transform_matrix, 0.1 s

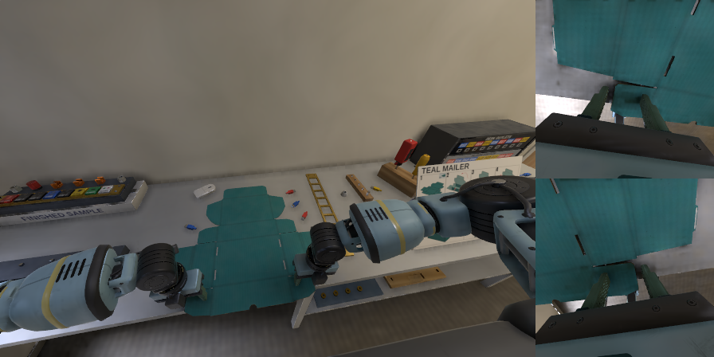R 369 -167 795, 0 9 -100, 0 -100 -9, 56. L 371 175 795, 0 -9 -100, 0 -100 9, 56. Base. Camera 162 -13 1389, 76 -12 -64, -15 -99 0
right matrix: 1.000 -0.003 -0.004 0.369 -0.002 -0.996 0.089 -0.167 -0.004 -0.089 -0.996 0.795; gripper: 0.056
left matrix: 1.000 -0.004 -0.001 0.371 -0.004 -0.996 -0.092 0.175 0.000 0.092 -0.996 0.795; gripper: 0.056
base: 0.000 0.000 0.000

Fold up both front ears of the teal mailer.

right matrix: 1.000 -0.003 -0.004 0.369 -0.002 -0.996 0.091 -0.167 -0.004 -0.091 -0.996 0.793
left matrix: 1.000 -0.004 -0.002 0.371 -0.004 -0.996 -0.094 0.175 -0.001 0.094 -0.996 0.793
